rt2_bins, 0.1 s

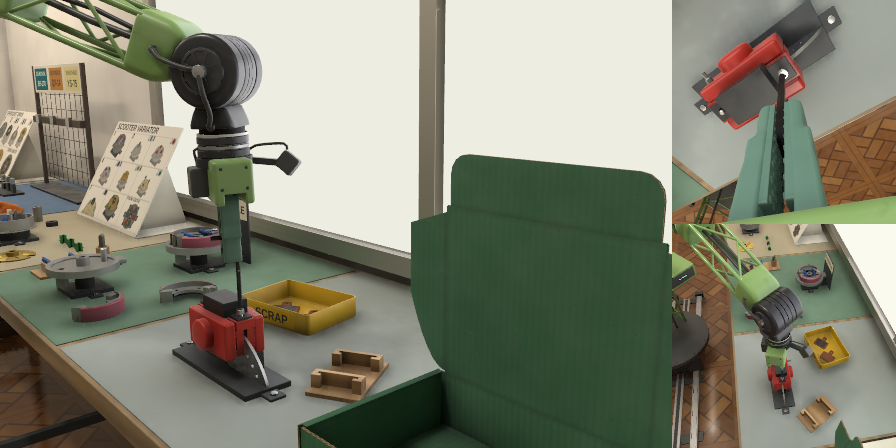R 1024 -95 157, 2 1 -100, 47 -88 0, 4. Base. Camera 1285 -922 395, -15 97 -21, 99 15 -2

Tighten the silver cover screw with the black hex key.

0 129 127 128 128 128 159 255 128 128 128
